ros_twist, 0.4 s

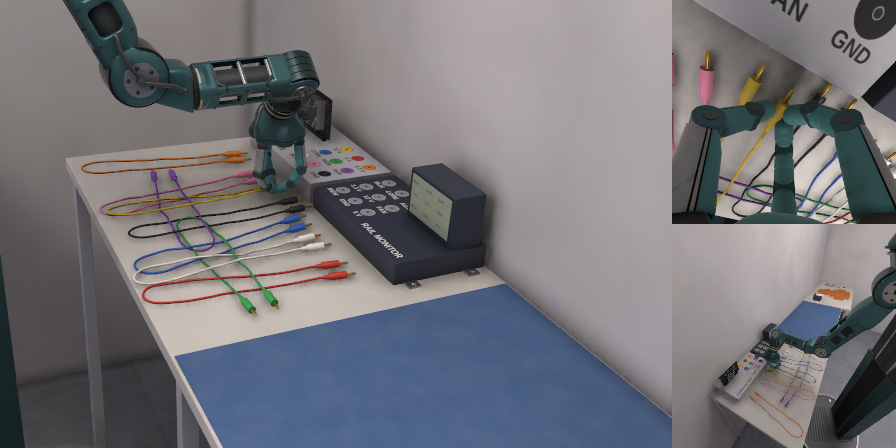R 474 -112 24, 0 0 -100, -42 -91 0, 6, tips 0 -18 151, 7 4 147, -7 4 147. Base. Camera -589 -1072 677, 71 54 -45, 63 -77 6

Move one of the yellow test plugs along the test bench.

twist: {linear: {x: -0.089, y: -0.071, z: 0.081}, angular: {x: -0.03, y: -0.07, z: -0.22}}
gripper: {position: 0.000}
thumb: {thumb_x: 0.000, thumb_y: 0.000, thumb_z: 0.000}
index: {index_x: 0.000, index_y: 0.000, index_z: 0.000}
middle: {middle_x: 0.000, middle_y: 0.000, middle_z: 0.000}
cmd_vel: {linear: {x: 0.000, y: 0.000}, angular: {z: 0.000}}
